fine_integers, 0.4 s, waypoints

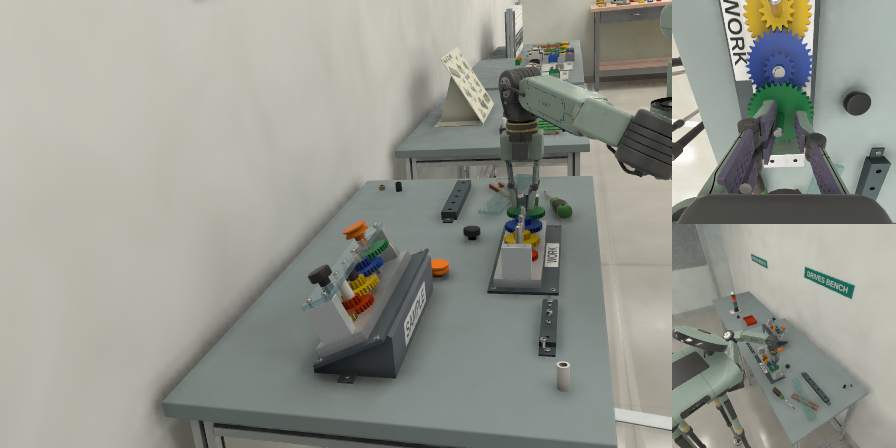R 545 -33 95, 0 0 -100, 95 -32 0, 23. Base. Camera 855 1407 568, 6 -95 -32, -99 -3 -11
54538,-3262,9453,25478,18318,-30,2287,0,0,0

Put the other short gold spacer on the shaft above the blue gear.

54380,-3228,9542,25433,18451,78,2373,-23,14,7
